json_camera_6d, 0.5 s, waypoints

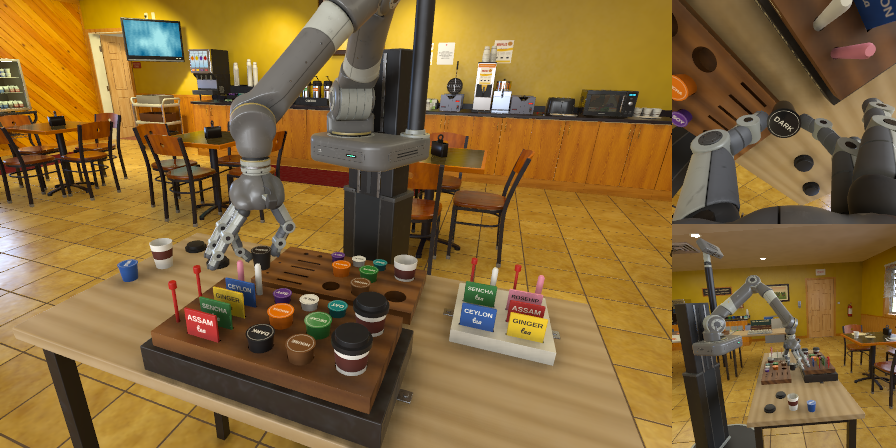R -166 57 860, -1 94 35, -91 14 -40, 38, tips 0 -32 176, 30 107 170, 0 29 178, -30 106 171. Base. Camera 478, 1 -93 -36
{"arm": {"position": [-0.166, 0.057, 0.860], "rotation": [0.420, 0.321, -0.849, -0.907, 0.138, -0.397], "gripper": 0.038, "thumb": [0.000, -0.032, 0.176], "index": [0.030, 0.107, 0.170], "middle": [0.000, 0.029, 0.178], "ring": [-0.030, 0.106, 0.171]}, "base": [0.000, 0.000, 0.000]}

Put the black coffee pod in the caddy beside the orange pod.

{"arm": {"position": [-0.027, 0.074, 0.865], "rotation": [0.290, 0.342, -0.894, -0.957, 0.096, -0.273], "gripper": 0.024, "thumb": [0.000, -0.028, 0.175], "index": [0.030, 0.108, 0.170], "middle": [0.000, 0.023, 0.177], "ring": [-0.030, 0.106, 0.171]}, "base": [0.000, 0.000, 0.000]}
